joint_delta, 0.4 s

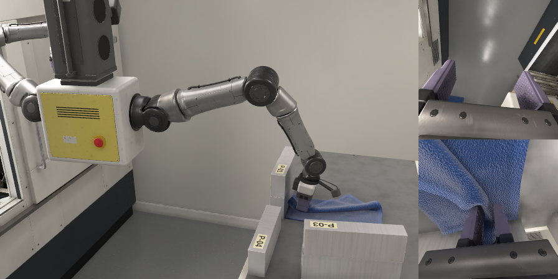R joints 12 113 -90 87 -19 36 26, 79 -735 1291, 2 15 -99, -99 14 0, 20. L joints -14 125 39 118 130 -90 45, 368 316 1688, 0 0 -100, 0 -100 0, 94. Torso joints 762. Camera -1297 -765 2082, 90 24 -37, 25 -97 -3

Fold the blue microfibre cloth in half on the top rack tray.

R500501500500500501500514
